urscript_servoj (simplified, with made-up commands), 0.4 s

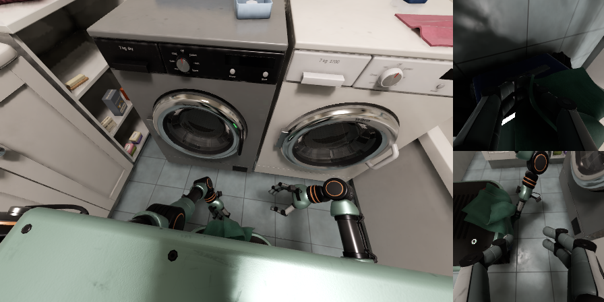R joints -13 17 109 60 -90 7, 343 -153 392, -1 68 -73, 100 1 -1, 47, tips 0 -32 145, 12 31 146, -12 31 147. L joints 13 -7 33 25 -77 73, 276 43 160, -45 -50 -74, 1 -83 56, 0, tips 0 9 147, 12 -8 147, -12 -8 147. Torso joints 323. Base. Head 9 57. Camera 121 10 1071, 53 8 -84, 15 -99 0
right: servoj([-0.2325, 0.3038, 1.9003, 1.0397, -1.5761, 0.1221])
right: rq_move(161)
right: set_thumb([0.000, -0.032, 0.145])
right: set_index([0.012, 0.031, 0.146])
right: set_middle([-0.012, 0.031, 0.147])
left: servoj([0.2344, -0.1291, 0.5793, 0.4431, -1.3381, 1.2723])
left: rq_move(255)
left: set_thumb([0.000, 0.009, 0.147])
left: set_index([0.012, -0.008, 0.147])
left: set_middle([-0.012, -0.008, 0.147])
set_torso([0.323])
set_base([0.000, 0.000, 0.0000])
set_head([0.1493, 1.0005])

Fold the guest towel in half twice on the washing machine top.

right: rq_move(160)
right: set_thumb([0.000, -0.033, 0.145])
right: set_index([0.012, 0.032, 0.146])
left: servoj([0.1166, -0.1423, 0.9041, 0.4111, -1.5286, 1.3579])
left: set_thumb([0.000, -0.023, 0.127])
left: set_index([0.012, 0.016, 0.134])
left: set_middle([-0.012, 0.017, 0.134])
set_base([0.000, 0.000, 0.0001])
set_head([0.1472, 1.0000])
